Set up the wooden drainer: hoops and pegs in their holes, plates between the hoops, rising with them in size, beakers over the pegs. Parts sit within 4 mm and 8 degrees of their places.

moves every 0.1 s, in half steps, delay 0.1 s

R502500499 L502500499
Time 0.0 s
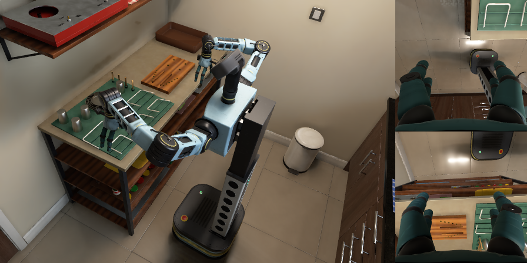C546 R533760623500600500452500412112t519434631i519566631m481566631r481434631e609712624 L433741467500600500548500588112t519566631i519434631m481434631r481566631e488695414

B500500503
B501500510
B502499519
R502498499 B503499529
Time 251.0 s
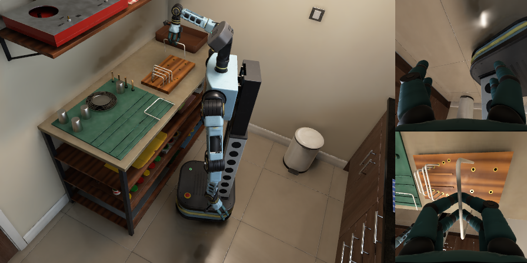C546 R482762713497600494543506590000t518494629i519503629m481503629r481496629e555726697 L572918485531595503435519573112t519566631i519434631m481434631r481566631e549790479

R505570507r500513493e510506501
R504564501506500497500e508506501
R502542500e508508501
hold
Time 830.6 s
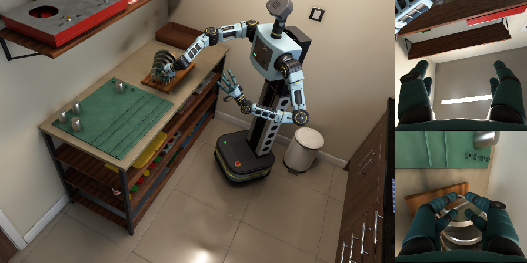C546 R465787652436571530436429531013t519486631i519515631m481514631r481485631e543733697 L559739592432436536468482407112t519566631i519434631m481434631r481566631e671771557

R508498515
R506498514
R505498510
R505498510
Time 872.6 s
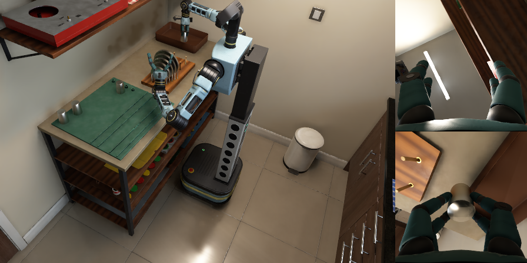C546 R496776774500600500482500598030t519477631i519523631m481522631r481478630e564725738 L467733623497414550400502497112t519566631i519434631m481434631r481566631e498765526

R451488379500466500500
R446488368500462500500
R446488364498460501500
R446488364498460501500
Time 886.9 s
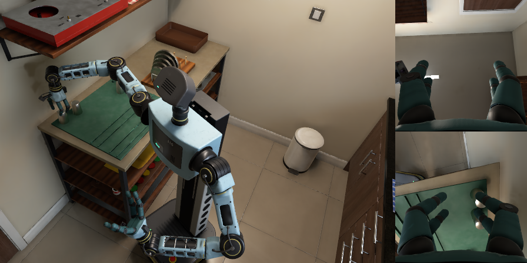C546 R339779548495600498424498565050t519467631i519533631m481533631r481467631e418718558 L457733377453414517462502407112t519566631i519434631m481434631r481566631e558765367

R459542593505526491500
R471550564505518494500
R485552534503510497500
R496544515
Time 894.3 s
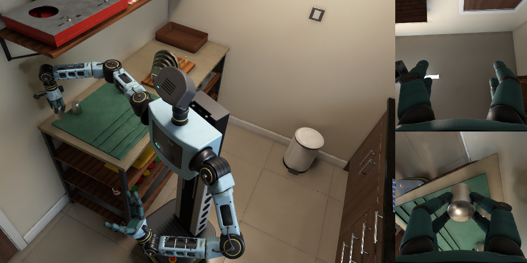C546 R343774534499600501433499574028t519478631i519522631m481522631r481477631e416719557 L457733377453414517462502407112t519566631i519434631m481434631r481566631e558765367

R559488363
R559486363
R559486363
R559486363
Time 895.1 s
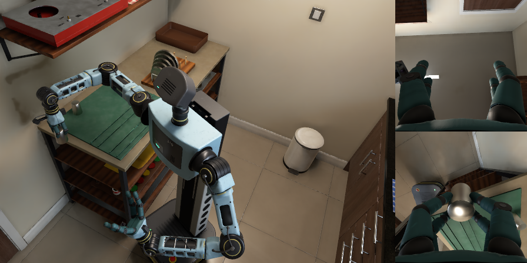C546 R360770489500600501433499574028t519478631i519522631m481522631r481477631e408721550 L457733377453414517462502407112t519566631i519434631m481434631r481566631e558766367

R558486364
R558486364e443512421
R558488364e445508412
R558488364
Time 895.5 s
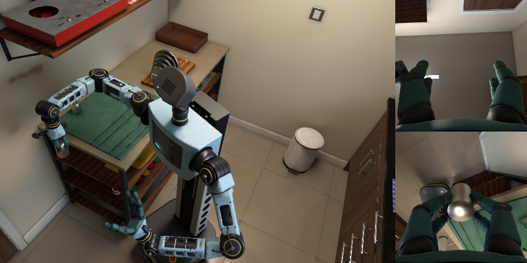C546 R369769466500600501433499574028t519478631i519522631m481522631r481477631e399723538 L457733377453414517462502407112t519566631i519434631m481434631r481566631e558765367

R557488366
R557486366
R556486370t499510497i501484495m501484495r501516494
R549488388
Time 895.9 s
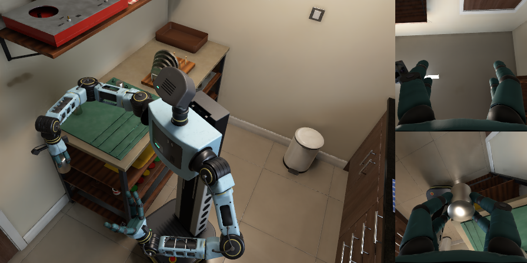C546 R377767444500600501433500574028t519478631i519522631m481522631r481478630e392724520 L457733377453414517462502407112t519566631i519434631m481434631r481566631e558765367

R539492413i501484495m501483495r501515495
R524496448
R514496476
hold
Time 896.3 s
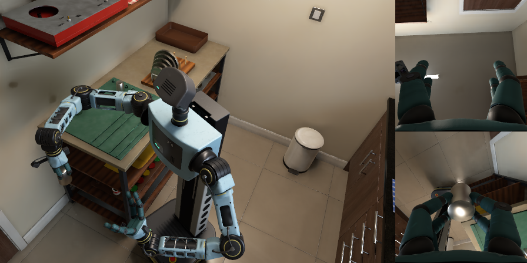C546 R381766435500600501433500574028t519478631i519522631m481522631r481478630e390725509 L457733377453414517462502407112t519566631i519434631m481434631r481566631e558765367

R503498500
hold
hold
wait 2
R499500504
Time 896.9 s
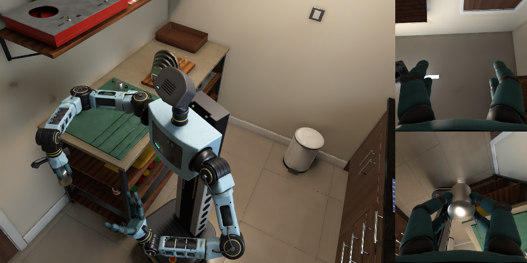C546 R381766434500600500433500574028t519478631i519522631m481522631r481478630e390725509 L457733377453414517462502407112t519566631i519434631m481434631r481566631e558765367

Ri501484495m501483494r501515494
Ri501484495m501483494r501515494
Ri501484495m501483494r501515494
Ri501484495m501483495r501515495
hold
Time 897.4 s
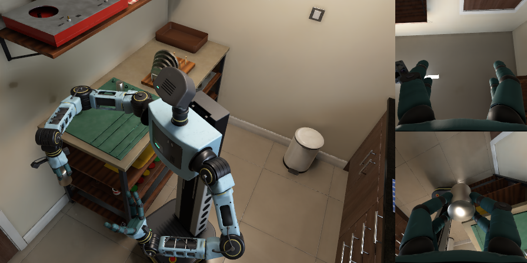C546 R381766435500600500433500574028t519478631i519522631m481522631r481478630e390725510 L457733377453414517462502407112t519566631i519434631m481434631r481566631e558765367

hold
B499500500
B496498499
B491497499
Ri501484495m501483494r501515495 B486495498
Ri501484495m501483494r501515495 B481493497
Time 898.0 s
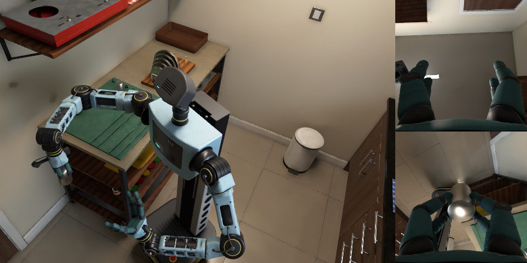C546 R382766437500600500433500574028t519478631i519522631m481522631r481478630e392725513 L458733379453414517462502407112t519566631i519434631m481434631r481566631e560765370

Ri501484495m501483494r501515495 B477491497
R502498504i501484495m501483494r501515495 B473490496
Ri501484495m501483495r501515495 B469489496
Ri501484495m501483495r501515495 B464487495
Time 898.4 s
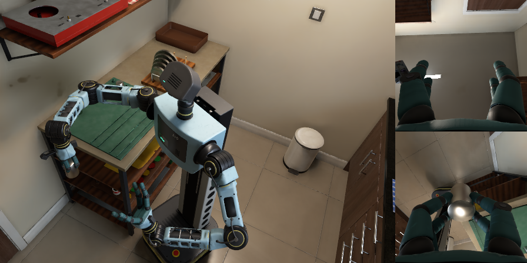C546 R388766451500600500434500575028t519478631i519522631m481522631r481478630e398725526 L463733392453414518461502408112t519566631i519434631m481434631r481566631e564765380

Ri501484495m501483494r501515495 B460485494
Ri501484495m501483494r501515495 B456484494
Ri501484495m501483494r501515495 B453483493
Ri501484495m501483494r501515495 B449482493
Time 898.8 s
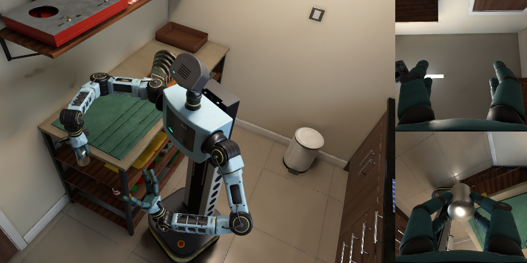C546 R396766468500600500435500576028t519478631i519522631m481522631r481478630e409725546 L470733408453414519460502409112t519566631i519434631m481434631r481566631e572765397

Ri501484495m501483494r501515495 B446480492
Ri501484495m501483495r501515495 B444479492
Ri501484495m501483495r501515495 B441479492
Ri501484495m501483494r501515495 B438478491
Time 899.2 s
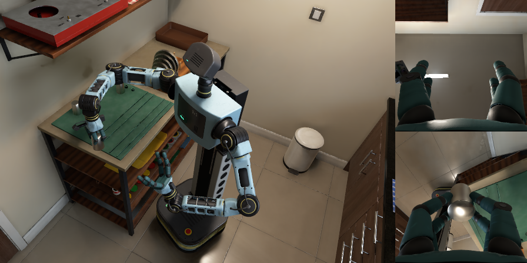C546 R408766493500600500437500578028t519478631i519522631m481522631r481478630e423725571 L480733431454414520457502410112t519566631i519434631m481434631r481566631e583765419

Ri501484495m501483494r501515495 B436477491
Ri501484495m501483494r501515495 B435476491
Ri501484495m501483494r501515495 B433476491
Ri501484495m501483494r501515495 B431476490
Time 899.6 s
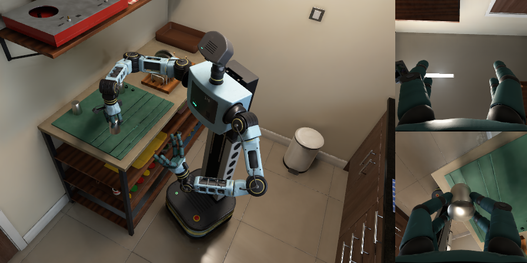C546 R423766523500600500439500579028t519478631i519522631m481522631r481478630e440725601 L494733459454414521455502411112t519566631i519434631m481434631r481566631e596765443

Ri501484495m501483494r501515495 B431475490
Ri501484495m501483494r501515495 B431475490
Ri501484495m501483495r501515495 B430475490
Ri501484495m501483495r501515495 B430475490
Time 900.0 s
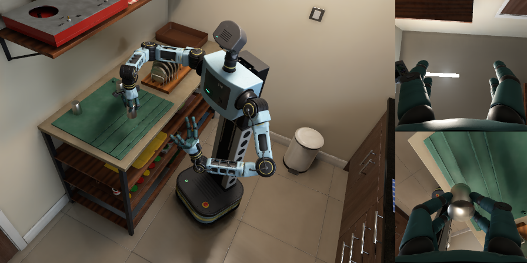C546 R440766554500600500442500581028t519478631i519522631m481522631r481478630e460725631 L509733488455414522452502412112t519566631i519434631m481434631r481566631e610765469

Ri501484495m501483494r501515495 B431475490
Ri501484495m501483494r501515495 B431475490
Ri501484495m501483494r501515495 B432475490
Ri501484495m501483494r501515495 B434476491
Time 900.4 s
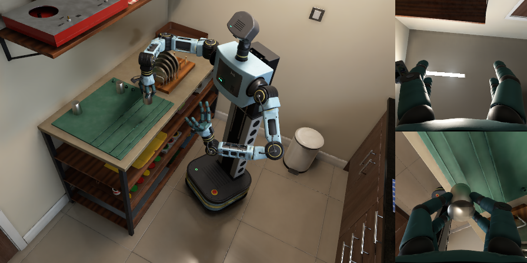C546 R458766585500600500444500583028t519478631i519522631m481522631r481478630e480725661 L525733516456414524449502414112t519566631i519434631m481434631r481566631e625765495

Ri501484495m501483494r501515495 B436477491
Ri501484495m501483494r501515495 B438478491
Ri501484495m501483494r501515495 B440478492
Ri501484495m501483494r501515495 B442479492
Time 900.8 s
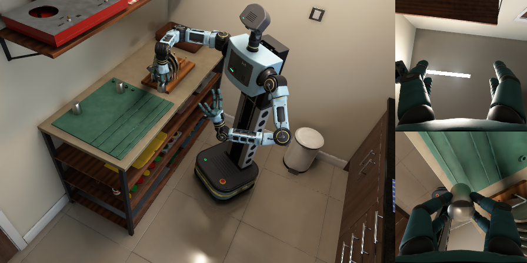C546 R477766615500600500447500585028t519478631i519522631m481522631r481478630e499725688 L542733545456414525447502415112t519566631i519434631m481434631r481566631e640765518

Ri501484495m501483494r501515495 B445480492
Ri501484495m501483494r501515495 B448481492
Ri501484495m501483494r501515495 B451482493
Ri501484495m501483494r501515495 B455484494
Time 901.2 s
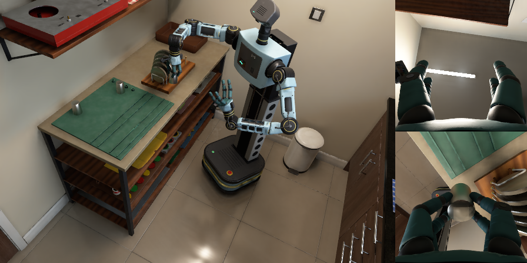C546 R492766638500600500449500586028t519478631i519522631m481522631r481478630e515725710 L555733567457414526445502417112t519566631i519434631m481434631r481566631e652765536

Ri501484495m501483494r501515495 B459485495
Ri501484495m501483495r501515496 B463486495
Ri501484495m501483495r501515496 B467488495
Ri501484495m501483495r501515495 B471490495
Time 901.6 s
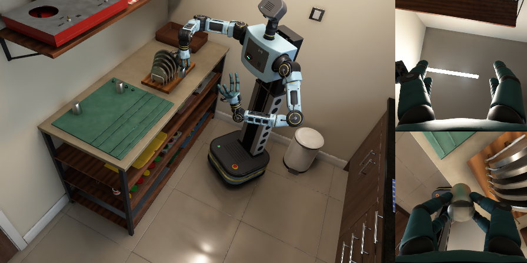C546 R503766654500600500450500587028t519478631i519522631m481522631r481477630e528725725 L565733581457414527444502417112t519566631i519434631m481434631r481566631e662766550

Ri501484495m501483495r501515495 B476491496
Ri501484495m501483495r501515495 B480492497
Ri501484495m501483495r501515495 B484494498
Ri501484495m501483495r501515495 B489496499
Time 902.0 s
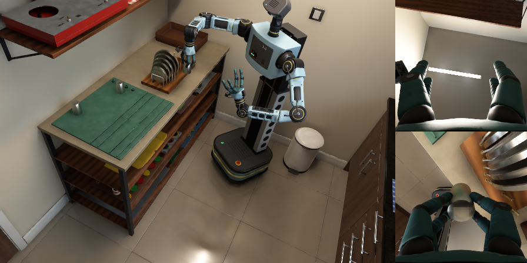C546 R509766663500600500451500587028t519478631i519522631m481522631r481477630e535725734 L571733590458414527443502418112t519566631i519434631m481434631r481566631e667766557

Ri501484495m501483494r501515495 B494498500
Ri501484495m501483494r501515495
Ri501484495m501483494r501515495
Ri501484495m501483495r501515495
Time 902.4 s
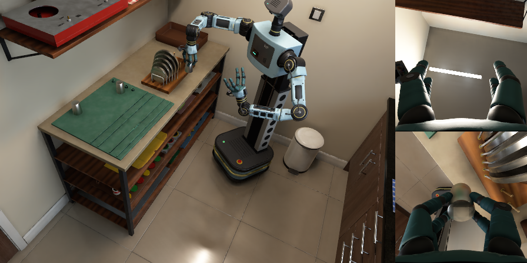C546 R510766664500600500451500587028t519478631i519522631m481522631r481477630e536725735 L571733591458414527443502418112t519566631i519434631m481434631r481566631e668766558

Ri501484495m501483495r501515495
Ri501484495m501483495r501515495
Ri501484495m501483494r501515495
Ri501484495m501483494r501515495
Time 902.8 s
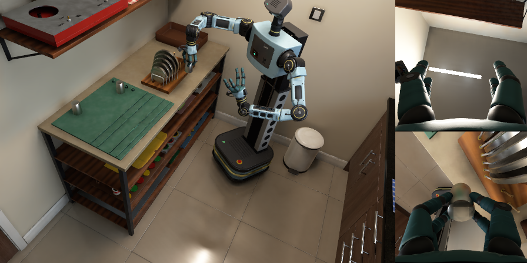C546 R510766664500600500451500587028t519478631i519522631m481522631r481477630e536725735 L572733591458414527443502418112t519566631i519434631m481434631r481566631e668765558

Ri501484495m501483494r501515495
Ri501484495m501483495r501515495
Ri501484495m501483495r501515495
Ri501484495m501483494r501515495
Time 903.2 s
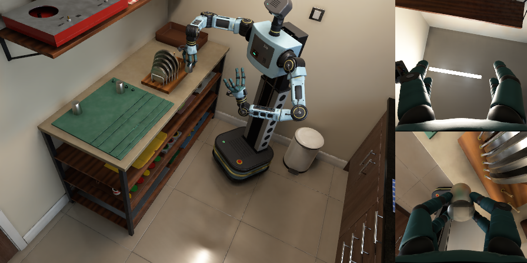C546 R510766664500600500451500587028t519478631i519522631m481522631r481477630e536725735 L572733591458414527443502418112t519566631i519434631m481434631r481566631e668765558

Ri501484495m502483494r501515495
Ri501484495m502483494r501515495
R501500507500496500500i502484495m502483494r501515495
R498502526500490500500i502484495m502483494r501515495
R499504548500480500500i502484495m502483494r501515495
R502508572500470500500i502484495m502483494r502515494
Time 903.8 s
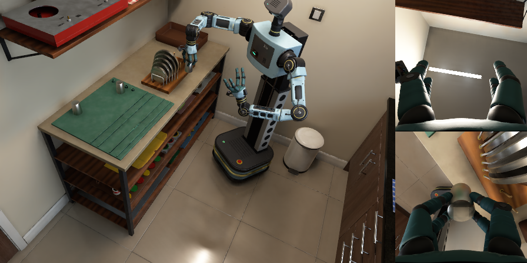C546 R510767667500600500447500585028t519478631i519522631m481522631r481477630e537725738 L572733590458414527443502418112t519566631i519434631m481434631r481566631e668765558

R509510587500462500500i502484495m502483494r502516494
R512512593500456500500i502484495m502483494r502515495
R511512595500456500500i502484495m502483494r502515495
R502512595501456498500i502484495m502483494r502515495
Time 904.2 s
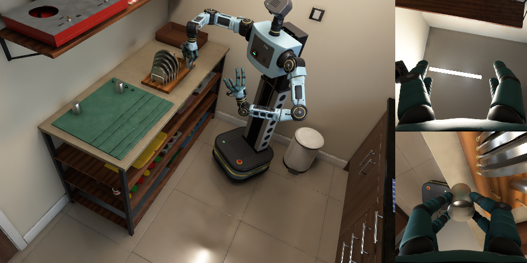C546 R512769684500600499426500568028t519478631i519522631m481522631r481478630e543725751 L572733591458414527443502418112t519566631i519434631m481434631r481566631e668765558

R485510595501460498500i502484495m502483494r502515495
R460510596501466498500i502484495m502483494r502515495
R439510597502470501500i502484495m502483494r502515495
R426510595502474501500i502484495m502483494r502515495
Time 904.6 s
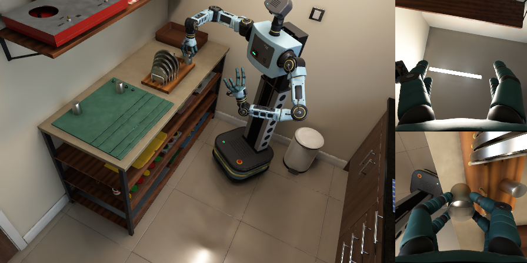C546 R506771698500600499415501553028t519478631i519522631m481522631r481478630e550724760 L572733591458414527443502418112t519566631i519434631m481434631r481566631e668765558

R429514585502478501500i502484495m502483494r502515495
R445526567502482501500i502484495m502483494r502515495
R463532544t499509498i502484495m502483494r502515495
R482530522i502484495m502483494r502515495
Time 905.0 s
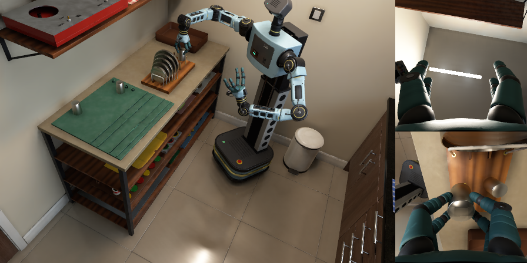C546 R496775710501600500410501544028t519478631i519522631m481522631r481478630e552724762 L571733591458414527443502418112t519566631i519434631m481434631r481566631e668765558

R494522508i502484495m502483494r502515495
R501512503t500509498i502487496m502485495r502513496
Rt500507498i502490497m502489496r502510497
Ri502490497m502489497r502511497
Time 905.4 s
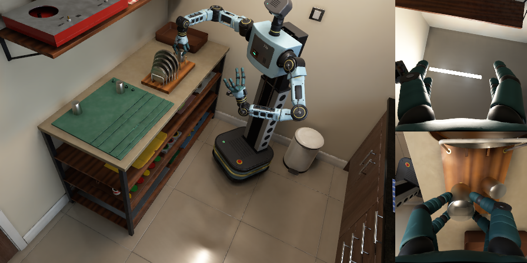C546 R495778711500600500410500543029t519478631i519522631m481522631r481477630e552724762 L572733591458414527443502418112t519566631i519434631m481434631r481566631e668765558

Ri502490497m502488497r502511497
Ri502490497m502488497r502511497
Ri502489497m502488497r502511497
Ri502489497m502488497r502511497
Ri502489497m502488497r502511497
R503496499i502489497m502488497r502511497
Ri502489497m502488497r502511497
Ri502489497m502488496r502511497
R503498499i502489497m502488496r502511497
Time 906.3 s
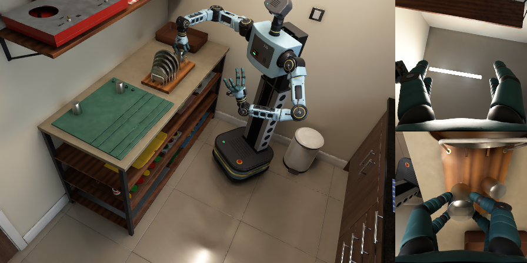C546 R495777711500600500410500543029t519478631i519522631m481522631r481477630e552724762 L572733591458414527443502418112t519566631i519434631m481434631r481566631e668765558

Ri502489497m502488496r502511497
Ri502489497m502488497r502511497
Ri502489497m502488497r502511497
R503498499i502489497m502488497r502511497
Ri502489497m502488497r502511497
Ri502489497m502488497r502511497
Ri502489497m502488497r502511497
Ri502489497m502488497r502511497
Ri502489497m502488496r502511497
Ri502489497m502488496r502511497
Ri502489497m502488496r502511497
R503506499500498500500i502489497m502488497r502511497
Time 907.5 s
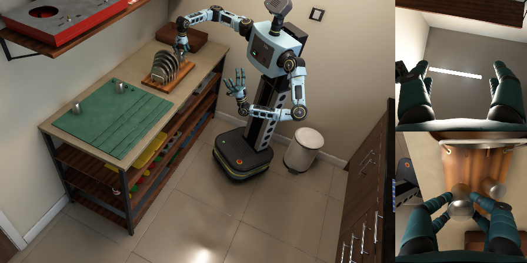C546 R495778711500600500410500543029t519478631i519522631m481522631r481477630e552724762 L572733591458414527443502418112t519566631i519434631m481434631r481566631e668765558

R504526500i502489497m502488497r502511497
R504550500i502489497m502488497r502511497
R504568502i502489497m502488497r502511497
R502574501i502488496m502487496r502512496
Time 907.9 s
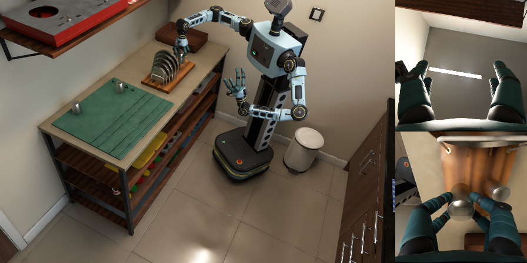C546 R495784711500600500409500543029t519478631i519522631m481523631r481477630e552726762 L572733591458414527443502418112t519566631i519434631m481434631r481566631e668765558

R503568499497500501500t499509498i502487496m502485495r502513496
R503556499t499510497i502485495m502484494r502515495
R504542500i502484495m502483494r502516495
R504528500i502484495m502483494r502516495
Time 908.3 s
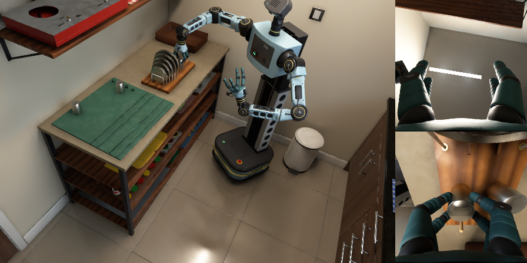C546 R495795711500600500410501543028t519478631i519522631m481522631r481477630e552728761 L572733591458414527443502418112t519566631i519434631m481434631r481566631e668765558

R503514499i502485495m502483495r502516495
Ri502485495m502483495r502516495
Ri502485495m502483495r502516495
Ri502485495m502483494r502516495
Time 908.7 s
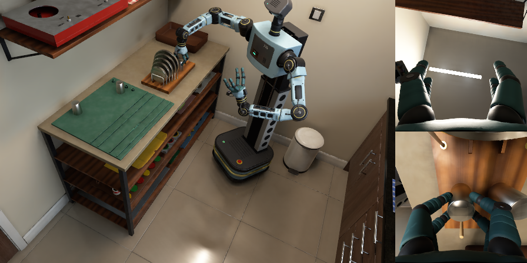C546 R495797711500600499409500543028t519478631i519522631m481522631r481477630e552728761 L572733591458414527443502418112t519566631i519434631m481434631r481566631e668765558

Ri502485495m502483494r502515495
Ri502485495m502483494r502515495
R502500501i502485495m502483494r502516495
Ri502485495m502483494r502516495
R503502499i502485495m502483495r502516495
Ri502485495m502483495r502516495
R503502499i502485495m502483494r502516495
Ri502485495m502483494r502515495
